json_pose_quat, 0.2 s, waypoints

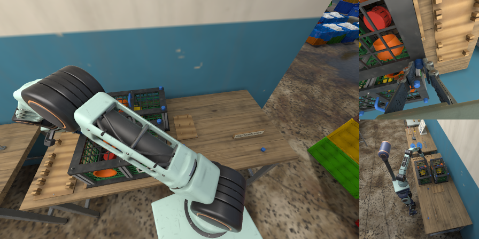R 560 440 226, 40 -7 -91, 17 99 0, 23. Base. Head -20 50. Camera -8 109 819, 60 -22 -77, -34 -94 0
{"arm": {"position": [0.560, 0.440, 0.226], "rotation": [0.208, 0.082, 0.975, -0.016], "gripper": 0.023}, "base": [0.000, 0.000, 0.000], "head": [-0.349, 0.874]}

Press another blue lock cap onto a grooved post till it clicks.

{"arm": {"position": [0.561, 0.440, 0.232], "rotation": [0.201, 0.083, 0.976, -0.018], "gripper": 0.034}, "base": [0.000, 0.000, -0.001]}
